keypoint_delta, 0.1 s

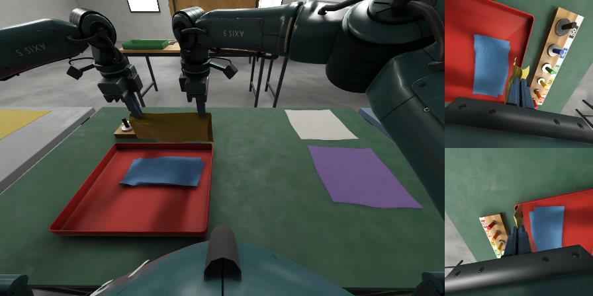R -62 245 421, 0 99 12, 0 12 -99, 2. L -260 246 422, 0 99 12, 0 -12 99, 2. Base. Head 0 43. Camera 431, 0 68 73, 100 0 0

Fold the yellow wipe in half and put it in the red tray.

R482507503501500497501499506 L482506501499500499499499508 B500500500
